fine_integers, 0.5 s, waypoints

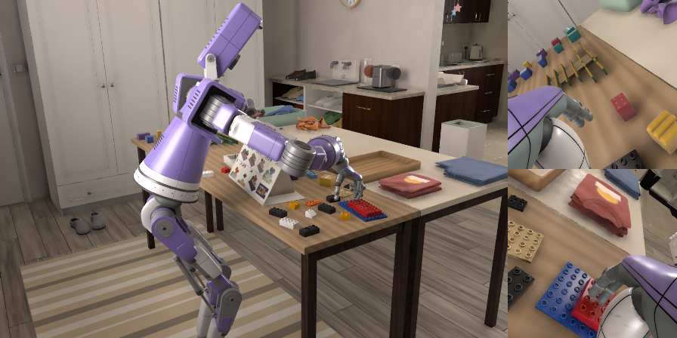R 540 -192 855, -12 -1 -99, 99 8 -12, 76, tips 15 1 124, 23 92 125, 7 92 126, -10 40 66. L 378 701 888, 0 0 -100, 21 -98 0, 96, tips 15 12 123, 23 -105 124, 6 -106 125, -10 -40 67. Base. Camera -249 -1687 1498, 26 92 -30, 96 -28 -3
53994,-19195,85486,-20720,-22507,1384,7595,1508,122,12438,2346,9226,12517,656,9209,12556,-994,4047,6588,37817,70083,88817,31216,3331,51,9600,1506,1221,12301,2324,-10522,12438,613,-10612,12529,-984,-3961,6694,0,0,0

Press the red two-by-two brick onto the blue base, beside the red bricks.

55364,-16405,91704,-21034,-22369,1160,5051,1518,1385,12444,2343,7818,12521,654,7852,12559,-992,4047,6598,38372,70069,84907,31231,3207,43,6156,1523,-927,12441,2339,-8113,12559,608,-8422,12527,-974,-3951,6661,14,-9,1
